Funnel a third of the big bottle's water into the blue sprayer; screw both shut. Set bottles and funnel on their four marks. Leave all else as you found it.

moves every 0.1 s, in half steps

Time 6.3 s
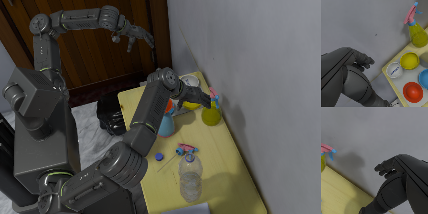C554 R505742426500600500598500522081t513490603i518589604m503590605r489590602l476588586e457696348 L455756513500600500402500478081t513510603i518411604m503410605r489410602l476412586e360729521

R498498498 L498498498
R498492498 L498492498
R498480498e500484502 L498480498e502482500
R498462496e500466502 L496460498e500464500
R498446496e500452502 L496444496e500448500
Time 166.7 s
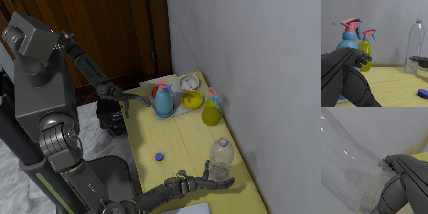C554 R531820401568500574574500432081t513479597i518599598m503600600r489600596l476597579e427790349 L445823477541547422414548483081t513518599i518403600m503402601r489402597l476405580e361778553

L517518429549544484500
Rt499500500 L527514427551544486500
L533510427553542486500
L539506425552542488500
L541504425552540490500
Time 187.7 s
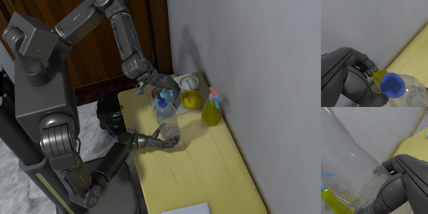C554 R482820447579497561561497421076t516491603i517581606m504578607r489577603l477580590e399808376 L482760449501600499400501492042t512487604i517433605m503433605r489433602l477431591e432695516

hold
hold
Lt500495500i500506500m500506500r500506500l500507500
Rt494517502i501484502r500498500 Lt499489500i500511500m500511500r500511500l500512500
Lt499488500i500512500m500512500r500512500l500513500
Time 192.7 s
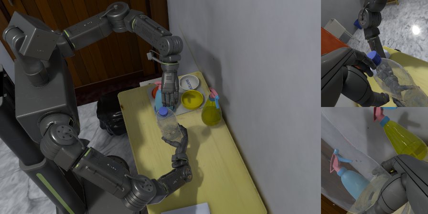C554 R483820448438499579578494562074t509492603i518579607m505579606r490580603l477589585e455773361 L482760448498600499509501600046t513488605i517426604m504434605r489433603l477431592e437724525

Li501496500
R496502504496500506500 Li501498501
R496502504496508506500t511517502 L498502500502490498500i501500501
R494502504494518508500 L498502502504478498500i501502501
R492502502494532508500 L498502502504462498500i501504500m500499500
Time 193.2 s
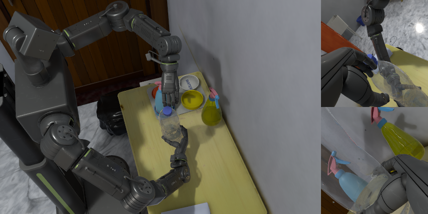C554 R483820448443498582582495556074t512492603i517580607m504579606r490580603l477589585e454773360 L482760448498600500502500600045t513488605i518427605m503435605r489433603l477431592e437723526

R490502502494546508500 L496502500502448500500i500504500m500498500e481468523
R488502500496548506500 L496502500502446498500i500504500
R490500500496540504500 L496500500500454498500i500503501m500497501
R492500500496526504500i499487502 L498498500500470498500i499503501
Lm500498500
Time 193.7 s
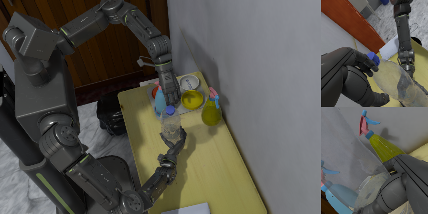C554 R483820448469498595595497531075t517493603i516582606m503579606r489579603l477589585e444778350 L482760448499600500470500595043t513488605i518433606m503433606r489433603l477431592e433717531

Rt502516501i500485502 L498500502i499501500
Rt500516501i501483502r500495500
Lm501498500
Rt498516502r501495500
Lt500495500i500506500m501505500r500506500l500506500
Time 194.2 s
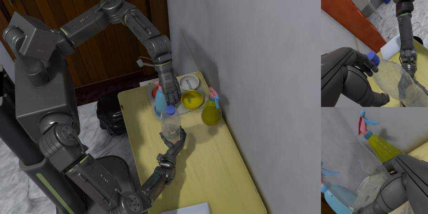C554 R483820448470498595595498530074t517492604i517580607m503578606r489579603l477589585e443779350 L482760448499600500469500595042t513488605i517433606m503433605r489433603l477432592e433717531

Lt500489500i500512500m500511500r500512500l500511500
Rt497516502i501486502 Lt500488500i500513500m500512500r500513500l500512500
Lt500488500i500507500m500512500l500511500
Lt500496500i500506500m500505500r500506499l500505500
Rt496516502m500492500r501494500 L498498500t500496500m500504500l500503500
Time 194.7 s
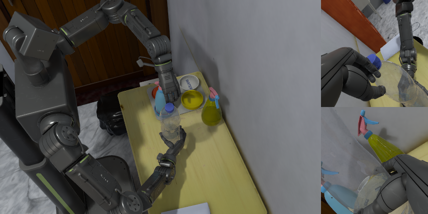C554 R483820448470498595595498530075t516491603i517581607m503578606r489578603l477589585e443778350 L482760448499600500469500595015t513475605i517447606m503448605r489447602l477446592e433717531

Lt500497499i500505499m500501500l500501500
Lt501486496i500508497m500504499r500501500
Lt500499500i500500499m500501500
Rt495517502m500492499
hold
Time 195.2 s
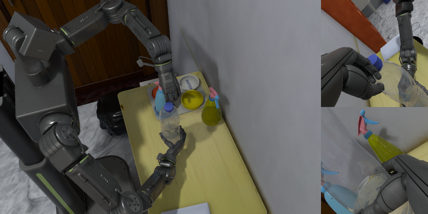C554 R483820448470499595595499530075t515491603i517581607m504578607r489578603l477589585e443778350 L482760448499600500469500595008t513471604i517450605m503450605r489449602l477447592e433717531

Li500498501
R498498500500498498500 L496498500500504500500m500499500
R500496500500492498500 L496498500500510500500
R502496502500480498500 L496498500500522500500
R504496502500466498500 L498498502500536502500
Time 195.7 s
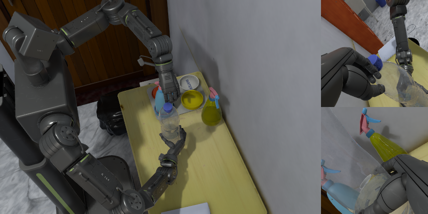C554 R483820448463498593593498537075t514491603i517580607m504578607r489578603l477589585e445777351 L482760448499600500477500597011t513472605i517449605m503449605r489449602l477447592e434718530

R506496504500458498500 L498498502498546502500
R504496504500456500500 L498498502498550500500
R504496504498462500500 L496500500500544500500
R502498504498472500500 L496500500500530500500
R500498502498482500500 L496500500500518500500m500499501
